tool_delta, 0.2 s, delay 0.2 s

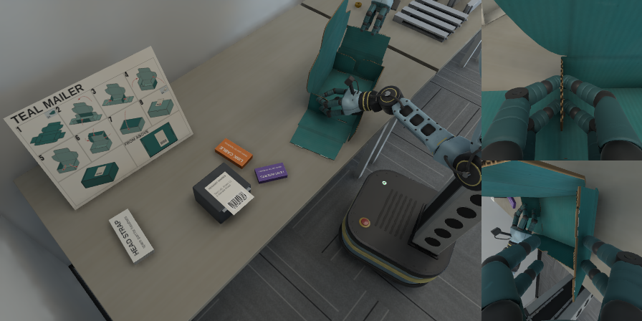R 437 708 1047, -38 70 -60, 34 71 61, 52, tips 19 -34 131, 19 34 131, -19 34 131, -19 -34 131. L 264 813 813, -76 47 44, 50 0 86, 0, tips 19 6 130, 19 -6 130, -19 -6 130, -19 6 130. Base. Camera 1619, -1 81 58, 100 1 0

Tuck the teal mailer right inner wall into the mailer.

R505599454510506500477t500510499i500484497m500484497r500516497 L496502501502502503500t500478487i500532476m500532478r500467475 B500500500
